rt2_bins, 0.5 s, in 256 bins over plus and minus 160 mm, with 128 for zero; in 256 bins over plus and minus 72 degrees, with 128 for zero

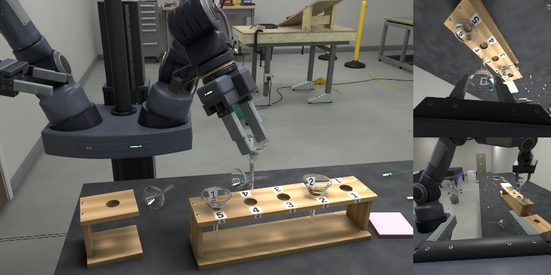R 380 -79 266, -3 97 -23, 100 4 2, 110. L 635 326 224, 28 43 -86, -83 55 0, 53. Camera 1222 210 485, -92 6 -40, 6 100 -1

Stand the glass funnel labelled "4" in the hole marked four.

0 128 128 128 128 128 128 0 129 128 89 128 128 128 145
